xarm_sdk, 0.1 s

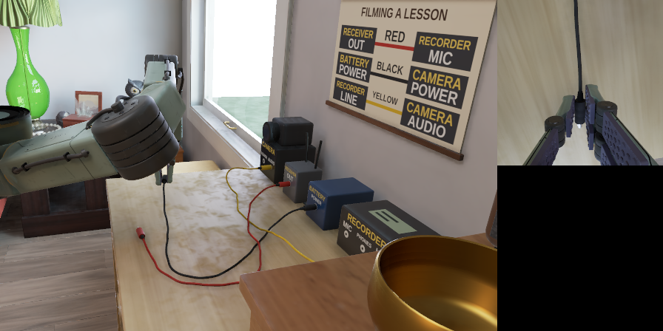R 560 37 863, 1 0 -100, -92 39 -1, 12. Base. Camera 245 -853 1241, 49 80 -35, 86 -51 5
arm.set_servo_cartesian([560.3, 36.6, 863.2, -179.6, 0.2, -112.9])
arm.set_gripper_position(82)
base.move(0.0, 0.0, 0.0)

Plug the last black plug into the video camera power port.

arm.set_servo_cartesian([604.6, 47.2, 875.2, -174.4, 0.5, -125.4])
arm.set_gripper_position(0)
